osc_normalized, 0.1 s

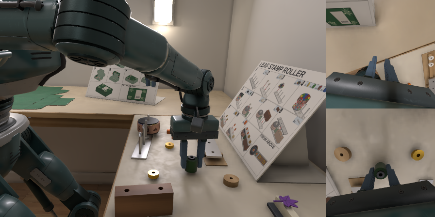R 515 -140 28, 0 -1 -100, -99 -11 0, 30. L 404 400 130, 1 0 -100, 81 -59 1, 21. Base. Camera 410 -676 328, 5 96 -28, 100 -4 3

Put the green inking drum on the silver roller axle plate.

[0.001, 0.001, 0.093, 0.000, 0.000, 0.000, 1.00, 0.000, 0.000, 0.000, 0.000, 0.000, 0.000, 0.61, 0.000, 0.000, 0.000]
